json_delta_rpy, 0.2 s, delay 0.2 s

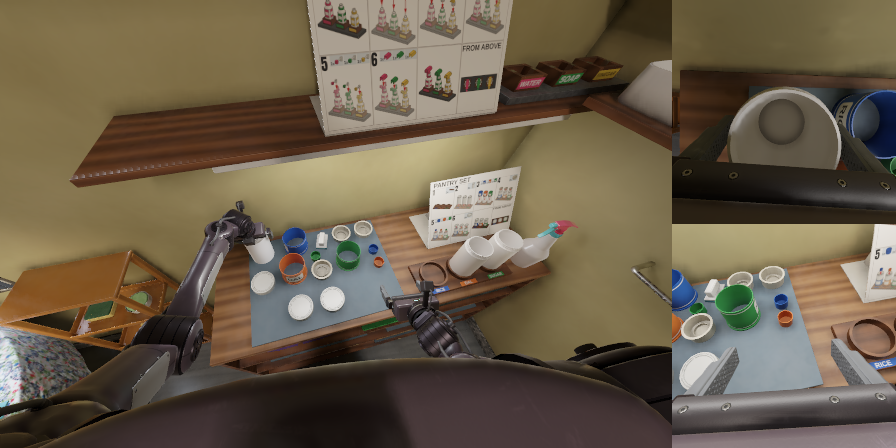R 363 -239 986, 78 0 -62, 0 -100 0, 104. L 649 245 914, 34 3 -94, 8 -100 0, 108. Base. Head -7 53. Camera 129 -10 1649, 60 -7 -80, -12 -99 0

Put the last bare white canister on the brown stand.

{"left": {"grip": 0.80}}
